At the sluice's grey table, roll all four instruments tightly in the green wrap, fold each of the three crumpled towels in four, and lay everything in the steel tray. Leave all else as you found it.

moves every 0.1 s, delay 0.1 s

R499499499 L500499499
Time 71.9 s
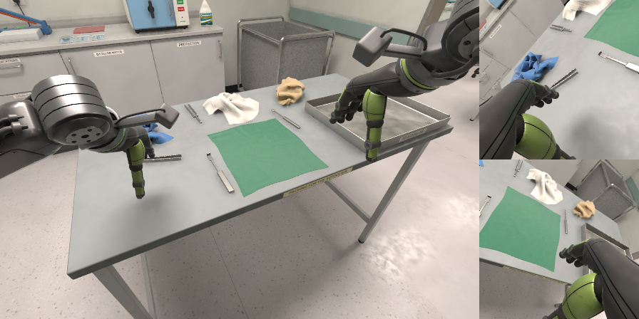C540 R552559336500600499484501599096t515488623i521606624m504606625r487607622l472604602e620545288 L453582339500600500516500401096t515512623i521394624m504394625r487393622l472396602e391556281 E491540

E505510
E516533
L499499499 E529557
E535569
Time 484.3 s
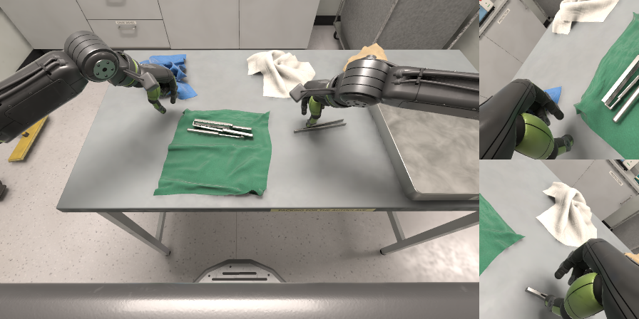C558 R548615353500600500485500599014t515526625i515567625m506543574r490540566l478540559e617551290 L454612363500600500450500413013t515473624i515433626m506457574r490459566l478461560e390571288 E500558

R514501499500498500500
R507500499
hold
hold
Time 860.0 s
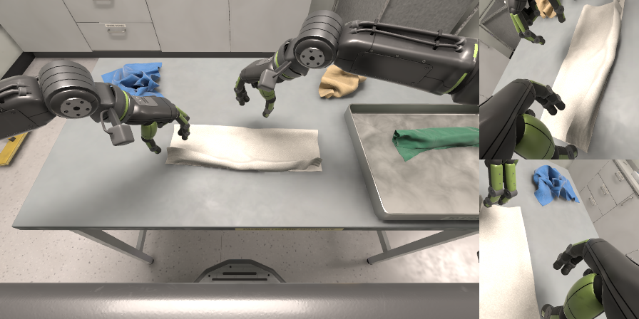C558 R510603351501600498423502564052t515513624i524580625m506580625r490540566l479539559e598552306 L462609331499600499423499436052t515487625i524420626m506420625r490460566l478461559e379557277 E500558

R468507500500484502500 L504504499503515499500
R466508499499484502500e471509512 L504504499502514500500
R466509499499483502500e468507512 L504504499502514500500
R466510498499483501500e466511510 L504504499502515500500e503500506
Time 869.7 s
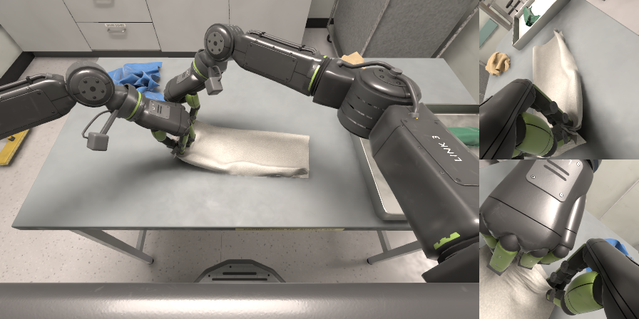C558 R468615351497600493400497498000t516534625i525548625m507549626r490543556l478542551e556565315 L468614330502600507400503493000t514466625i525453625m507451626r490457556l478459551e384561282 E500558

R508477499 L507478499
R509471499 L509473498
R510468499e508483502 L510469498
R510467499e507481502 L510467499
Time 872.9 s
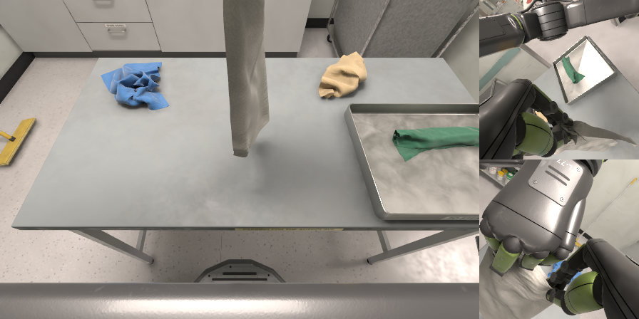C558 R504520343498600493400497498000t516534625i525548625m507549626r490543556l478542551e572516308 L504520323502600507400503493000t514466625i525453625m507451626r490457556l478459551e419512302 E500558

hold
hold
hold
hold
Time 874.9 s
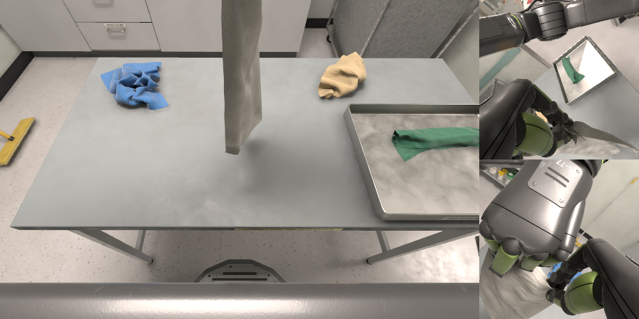C558 R504520343498600493400498498000t516534625i525548625m507549626r490543556l478542551e573516308 L504520323503600507400503493000t514466625i525453625m507451626r490457556l478459551e420512301 E500558

B496470500
R504499498500500501500 B495464500
B494458501
B493452501
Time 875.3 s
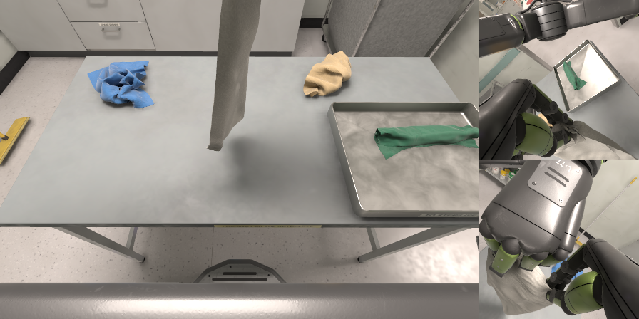C558 R504520343497600493400497498000t516534625i525548625m507549626r490543556l478542551e573516308 L504520323503600507400503493000t514466625i525453625m507451626r490457556l478459551e420512302 E500558

B492447500
R502499498 B492444500
B492441500
B491437500
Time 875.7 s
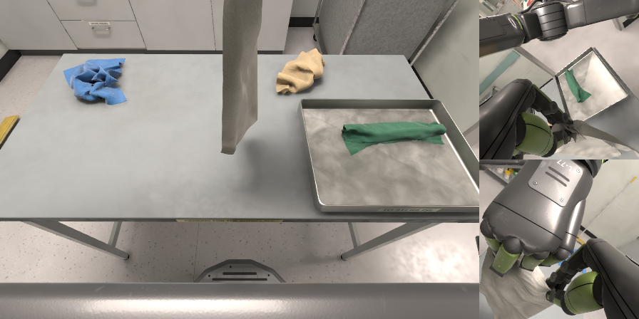C558 R504520343497600493400497498000t516534625i525548625m507549626r490543556l478542551e573516308 L504520323503600507400503493000t514466625i525453625m507451626r490457556l478459551e419512302 E500558

B490435500
B490434501
B491433501
B491433500
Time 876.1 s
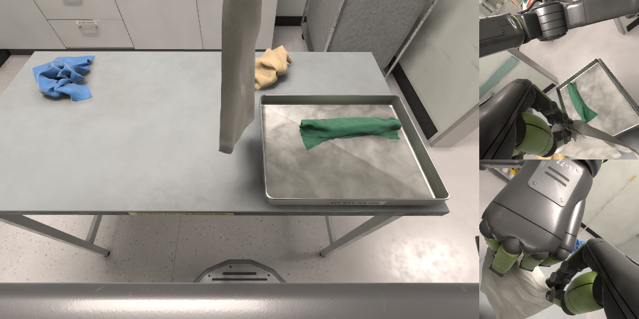C558 R504520343497600493400497498000t516534625i525548625m507549626r490543556l478542551e576516307 L504520323503600507400503493000t514466625i525453625m507451626r490457556l478459551e422512301 E500558

B491435500
B491437500
B491439501
B491442501
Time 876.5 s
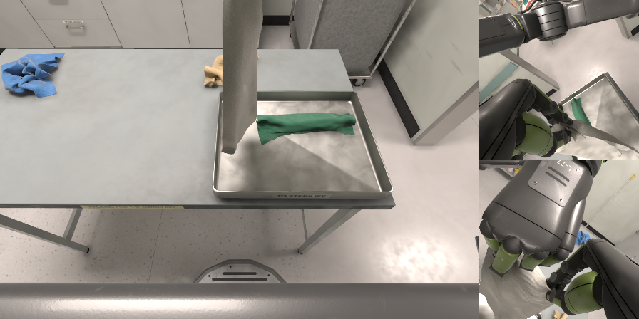C558 R504520343497600493400497498000t516534625i525548625m507549626r490543556l478542551e575516307 L504520323502600507400503493000t514466625i525453625m507451626r490457556l478459551e422513301 E500558

B492446500
B493450500
B494456500
B494461500
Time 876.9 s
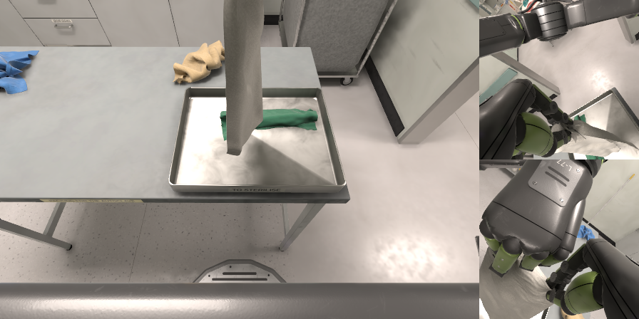C558 R504520343497600493400497498000t516534625i525548625m507549626r490543556l478542551e572516308 L503520323502600507400503493000t514466625i525453625m507451626r490457556l478459551e418512302 E500558

B495467500
B496474501
B497480500
B498487500
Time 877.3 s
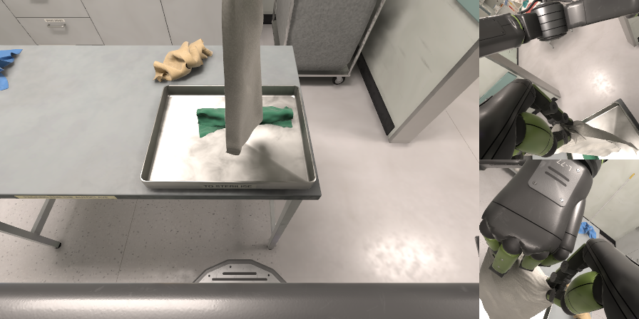C558 R504520343497600493400497498000t516534625i525548625m507549626r490543556l478542551e571516308 L503520323502600507400503493000t514466625i525453625m507451626r490457556l478459551e417513302 E500558

hold
hold
hold
hold
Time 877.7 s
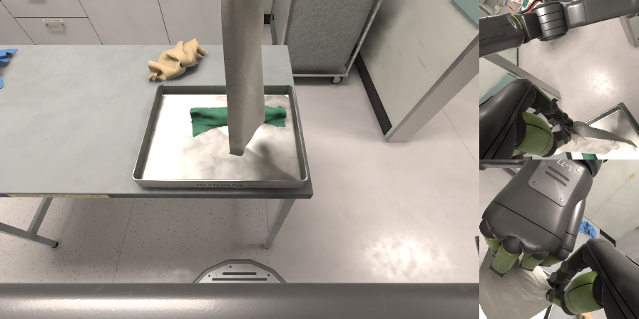C558 R504520343497600493400497498000t516534625i525548625m507549626r490543556l478542551e571516308 L503520323502600507400503493000t514466625i525453625m507451626r490457556l478459551e418513302 E500558

hold
hold
hold
L500499499
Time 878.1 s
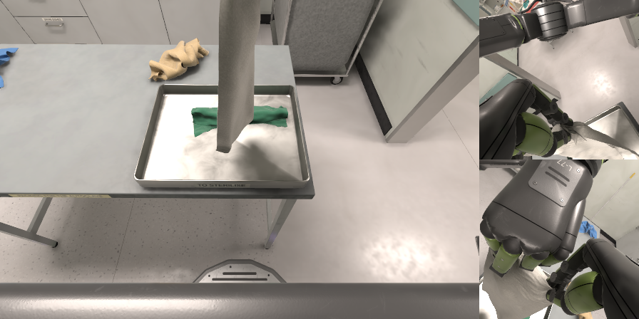C558 R504520343497600493400497498000t516534625i525548625m507549626r490543556l478542551e572516308 L504520323503600507400503493000t514466625i525453625m507451626r490457556l478459551e419512301 E500558

hold
hold
hold
hold
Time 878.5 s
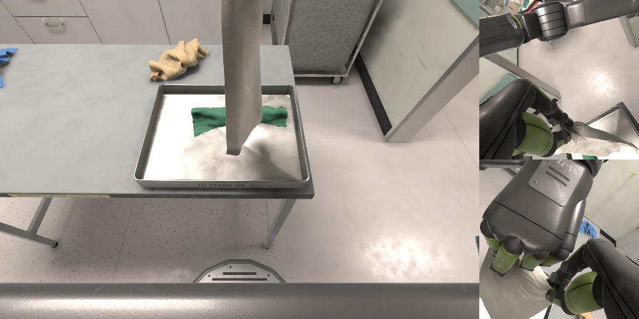C558 R504520343497600493400497498000t516534625i525548625m507549626r490543556l478542551e573516308 L504520323503600507400503493000t514466625i525453625m507451626r490457556l478459551e419512301 E500558

hold
hold
hold
hold
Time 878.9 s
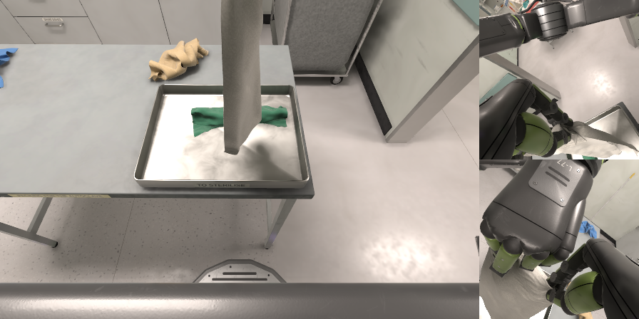C558 R504520343497600493400497498000t516534625i525548625m507549626r490543556l478542551e572516308 L503520323503600507400503493000t514466625i525453625m507451626r490457556l478459551e419513302 E500558

hold
hold
hold
hold
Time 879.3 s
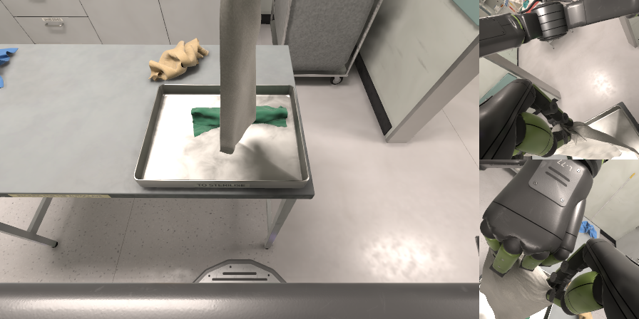C558 R504520343497600493400497498000t516534625i525548625m507549626r490543556l478542551e572516308 L503520323503600507400503493000t514466625i525453625m507451626r490457556l478459551e419512302 E500558

hold
hold
hold
hold
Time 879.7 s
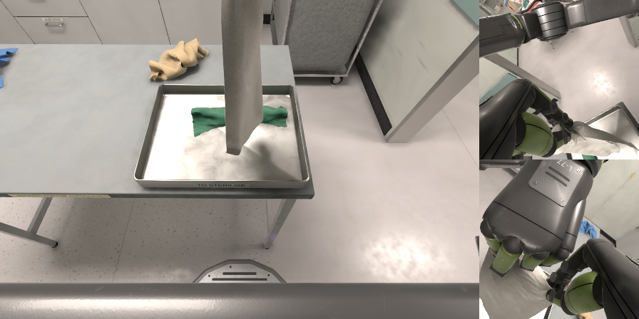C558 R504520343497600493400497498000t516534625i525548625m507549626r490543556l478542551e572516308 L503520323503600507400503493000t514466625i525453625m507451626r490457556l478459551e419512302 E500558

hold
hold
hold
hold
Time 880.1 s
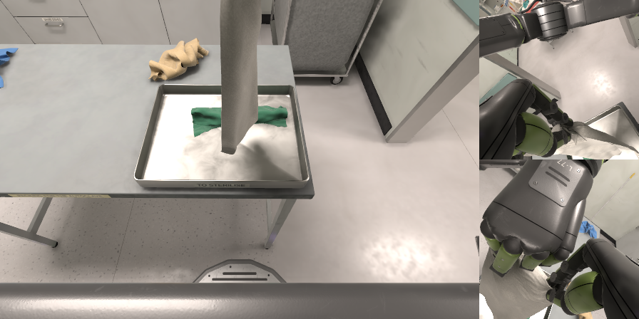C558 R504520343497600493400497498000t516534625i525548625m507549626r490543556l478542551e572516308 L503520323503600507400503493000t514466625i525453625m507451626r490457556l478459551e419512302 E500558

hold
R498500499 L498501499
R496502499 L496502499
R492505500 L492505500
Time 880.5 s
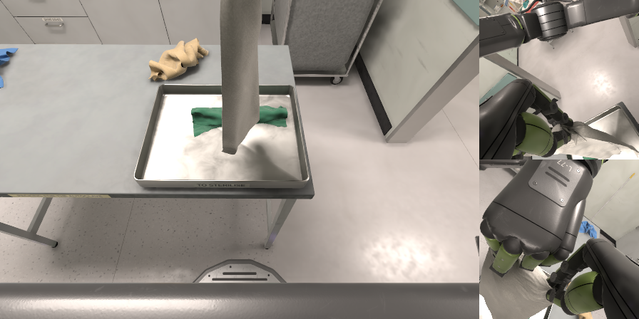C558 R503520343497600493400497498000t516534625i525548625m507549626r490543556l478542551e572516308 L503520323502600507400503493000t514466625i525453625m507451626r490457556l478459551e418513302 E500558

R488508500 L488507500
R485510500 L484509500
R483511500 L483511500
R482511501500501500500 L482512500
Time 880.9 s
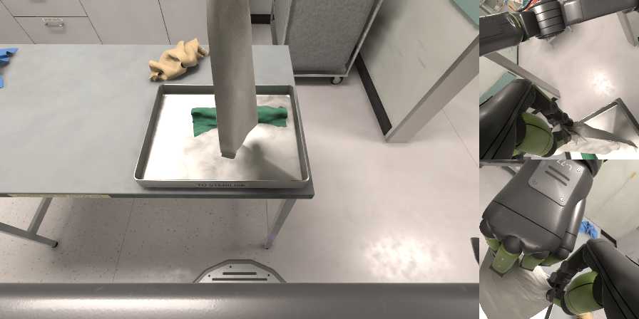C558 R499524344497600493400497498000t516534625i525548625m507549626r490543556l478542551e570518309 L498524324503600507400503493000t514466625i525453625m507451626r490457556l478459551e414516301 E500558

R483511501 L482511501
R483512501 L483511501500501500500
R484512501 L484512500
R484513500 L484513500
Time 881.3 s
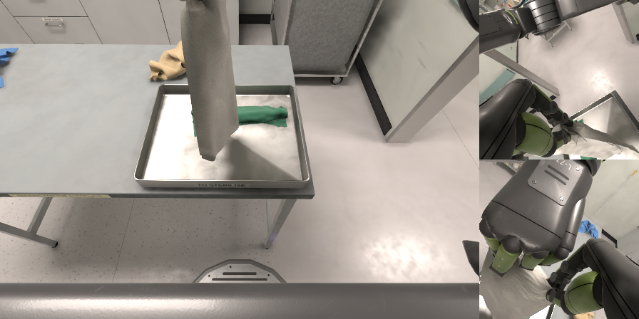C558 R491529345497600493400497499000t516534625i525548625m507549626r490543556l478542551e566520311 L491529324503600507400503494000t514466625i525453625m507451626r490457556l478459551e407521299 E500558

R485514500 L484514500e485510493
R487515499 L486515499e485509492
R488515499 L488515499
R491515499 L491515499
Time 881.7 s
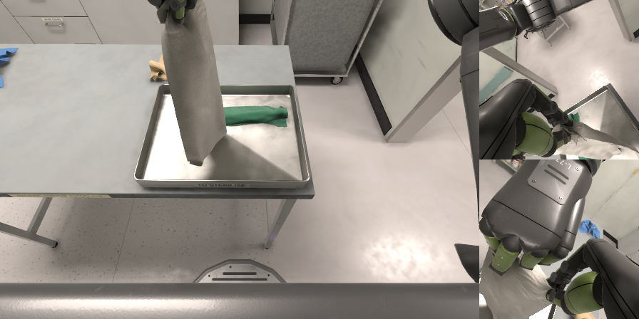C558 R484536345497600493400497499000t516534625i525548625m507549626r490543556l478542551e563524312 L484536325503600507400503494000t514466625i525453625m507451626r490457556l478459551e400526296 E500558

R496514500e501506502 L496514499
R503513499 L503513499
R511511499 L510511498
R517510499 L516510498
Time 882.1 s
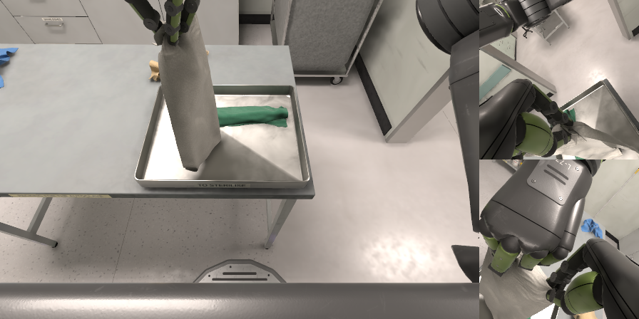C558 R482543345497600493400497499000t516534625i525548625m507549626r490543556l478542551e564527313 L481542325503600507400503494000t514466625i525453625m507451626r490457556l478459551e397530295 E500558

R520508499 L520508499
R521505499 L522506499
R522504498 L522504498
R522504498 L522504498
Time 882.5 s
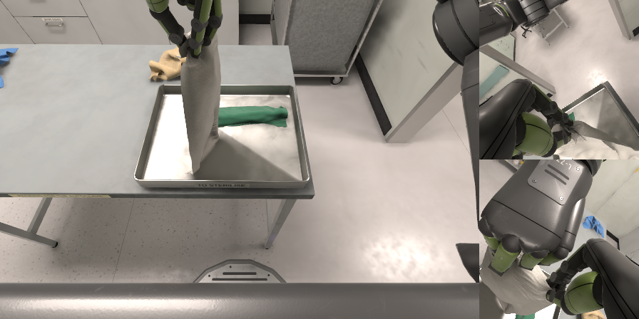C558 R489546345497600493400497499000t516534625i525548625m507549626r490543556l478542551e571531313 L489547325503600507400503494000t514466625i525453625m507451626r490457556l478459551e401531298 E500558

R522505499 L522505498
R522505499e518504496 L522506499e514496508
R522506499 L521506499
R521507499 L520506498
